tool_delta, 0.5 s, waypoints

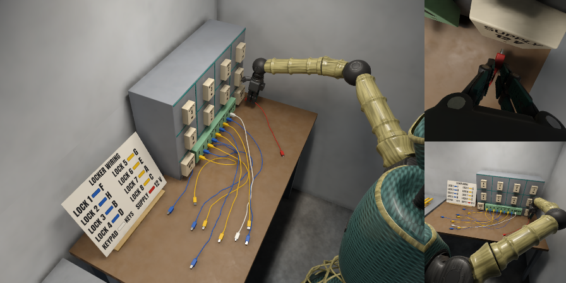R 228 1199 1547, -11 99 6, 45 0 89, 14. Base. Camera 1265, 0 71 71, 100 0 0

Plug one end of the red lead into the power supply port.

R515500503501501500486 B500500500
